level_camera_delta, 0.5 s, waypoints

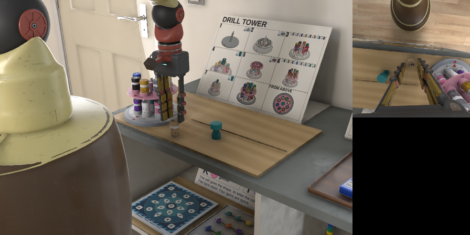R -30 470 1118, 0 100 0, -81 0 59, 36. Base. Camera 550, -2 40 92, 100 5 0

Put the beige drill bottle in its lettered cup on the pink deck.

R500518500 B500500500
